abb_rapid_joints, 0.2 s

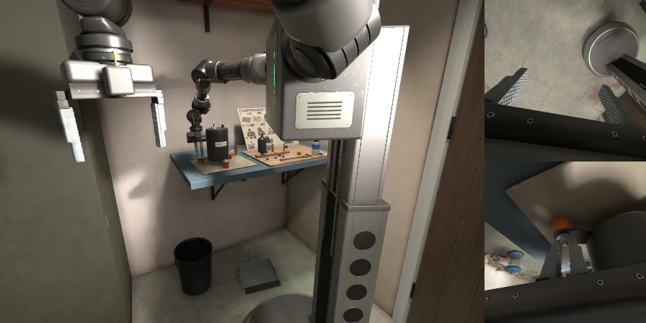R joints 96 30 141 66 68 38 69, 454 -522 56, -16 42 -89, -93 -36 0, 13. L joints 135 44 -126 133 -67 22 -53, 402 300 283, 0 0 -100, -73 -69 0, 110. Torso joints 796. Base. Camera 206 650 356, 2 -96 -28, -100 -1 -3
T_ROB_R: MoveAbsJ [96.5,30.2,141.1,65.6,67.7,38.1,69.2], vmax, fine, tool0;
T_ROB_R: g_MoveTo 12.5;
T_ROB_L: MoveAbsJ [135.3,43.8,-125.6,133.1,-67.1,21.6,-53.1], vmax, fine, tool0;
T_ROB_L: g_MoveTo 110.0;
Set_torso [795.8];
Set_base [0.0,0.0,0.0];

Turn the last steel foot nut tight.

T_ROB_R: MoveAbsJ [96.4,30.0,141.0,65.5,67.8,38.2,68.9], vmax, fine, tool0;
T_ROB_R: g_MoveTo 27.5;
Set_base [-0.1,0.0,0.0];
